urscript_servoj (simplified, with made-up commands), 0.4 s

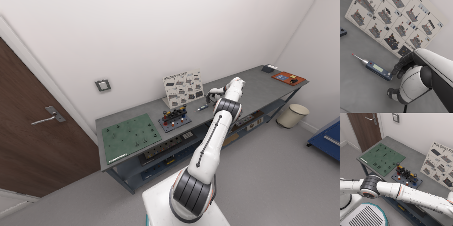R joints 61 63 42 17 74 -98, 552 -617 62, 0 1 -100, 100 4 0, 44, tips 21 34 177, 34 99 178, 9 99 178, -14 57 94, -31 56 84. Torso joints 525. Base. Head -28 45. Camera 13 115 745, 63 -34 -70, -47 -88 0
servoj([1.0622, 1.0950, 0.7360, 0.2924, 1.2896, -1.7073])
rq_move(173)
set_thumb([0.021, 0.034, 0.177])
set_index([0.034, 0.099, 0.178])
set_middle([0.009, 0.099, 0.178])
set_ring([-0.014, 0.057, 0.094])
set_little([-0.031, 0.056, 0.084])
set_torso([0.525])
set_base([0.000, 0.000, 0.0000])
set_head([-0.4934, 0.7782])

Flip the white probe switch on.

servoj([1.0595, 1.0815, 0.7950, 0.3239, 1.2433, -1.7233])
rq_move(174)
set_thumb([0.022, 0.034, 0.177])
set_ring([-0.014, 0.057, 0.093])
set_little([-0.030, 0.056, 0.084])
set_base([0.000, 0.000, -0.0001])
set_head([-0.4918, 0.7779])
